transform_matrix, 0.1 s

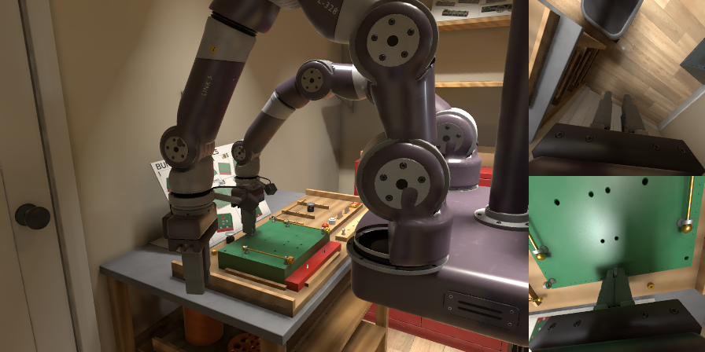R 549 -143 87, 0 0 -100, -1 100 0, 5. L 348 275 180, 0 0 -100, -40 92 1, 20. Base. Camera -58 684 494, 54 -81 -24, -84 -55 -3
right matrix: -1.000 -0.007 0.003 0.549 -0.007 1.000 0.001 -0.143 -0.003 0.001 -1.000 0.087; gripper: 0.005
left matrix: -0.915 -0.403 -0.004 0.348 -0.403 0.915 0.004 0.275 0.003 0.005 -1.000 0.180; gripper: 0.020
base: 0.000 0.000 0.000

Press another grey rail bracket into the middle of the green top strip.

right matrix: -1.000 -0.007 0.002 0.549 -0.007 1.000 0.001 -0.143 -0.002 0.001 -1.000 0.089; gripper: 0.000
left matrix: -0.915 -0.403 -0.005 0.348 -0.403 0.915 0.004 0.275 0.003 0.006 -1.000 0.179
